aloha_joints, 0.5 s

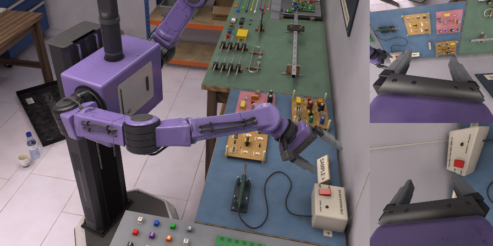R joints 104 13 75 62 57 46 121, 766 1 992, 80 27 -54, -48 -26 -84, 94. L joints 154 3 -6 36 73 -163 67, 505 292 1274, 0 0 -100, 0 100 0, 94. Torso joints 638. Base. Camera 835 -920 1748, -39 70 -60, 87 49 -1
[2.684, 0.045, -0.097, 0.625, 1.277, -2.838, 1.168, 1.00, 1.819, 0.220, 1.310, 1.086, 0.993, 0.798, 2.119, 1.00, 0.638, 0.000, 0.000, 0.000]

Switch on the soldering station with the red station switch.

[2.685, 0.045, -0.097, 0.625, 1.277, -2.838, 1.168, 1.00, 1.800, 0.202, 1.312, 1.062, 1.034, 0.930, 2.137, 1.00, 0.638, 0.000, 0.000, 0.000]
